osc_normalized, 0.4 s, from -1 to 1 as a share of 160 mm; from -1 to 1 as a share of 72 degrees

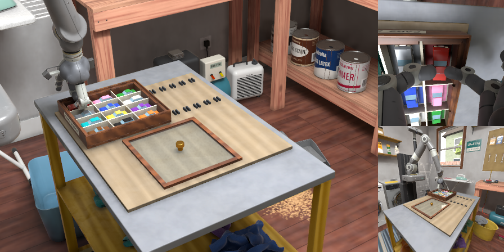R 421 238 57, 0 16 -99, 2 99 16, 12, tips 0 -20 158, 30 106 170, 0 16 161, -30 106 170. Base. Camera -33 -1313 914, 42 74 -52, 86 -51 -4

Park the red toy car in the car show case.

[0.000, -0.001, -0.026, 0.000, 0.000, 0.000, 1.00, 0.000, 0.000, 0.000, 0.000, 0.000, 0.000, 0.000, 0.000, 0.000, 0.000, 0.000, 0.000, 0.000, 0.000, 0.000]
